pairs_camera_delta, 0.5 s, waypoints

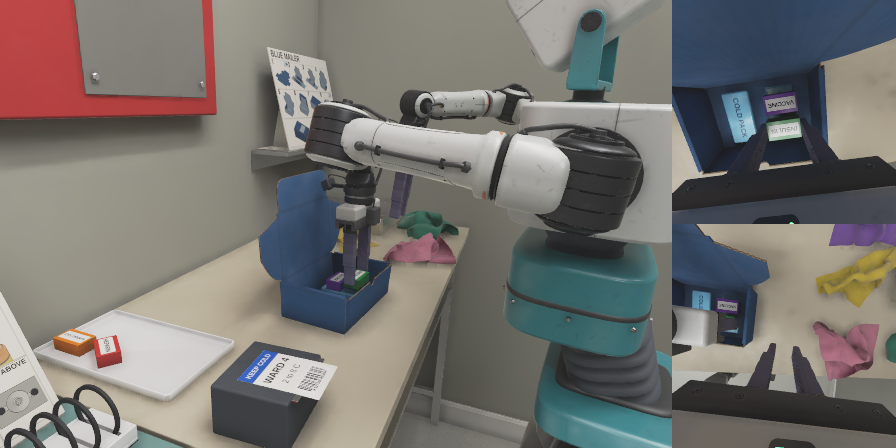R 153 -30 1085, -12 94 31, 47 -22 86, 30. L 45 113 986, -3 96 26, 46 -22 86, 59. Base. Camera 429, 3 -96 -27

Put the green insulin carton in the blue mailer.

R: position x=+0 y=+0 z=+0 | L: position x=+0 y=+15 z=+5 rotation rx=+0.2 ry=+0.0 rz=+0.1 grip=+13 | base forward=+0 left=+0 turn_left=+0.0
